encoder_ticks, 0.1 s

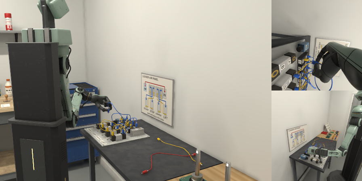R joints -14 19 95 -68 -97 0, 600 -102 133, -34 -77 -53, 89 -44 7, 0, tips 23 44 128, 25 70 131, 8 54 75, -13 52 67. Torso joints 668. Base. Camera -1187 -768 651, 95 24 -19, 25 -97 0
1889,2269,3133,1270,945,2051,0,23,44,128,25,70,131,8,54,75,-13,52,67,668,0,0,2048

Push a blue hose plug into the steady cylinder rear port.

1875,2270,3051,1248,944,2089,0,25,58,121,27,56,122,8,54,76,-13,52,67,668,0,0,2048
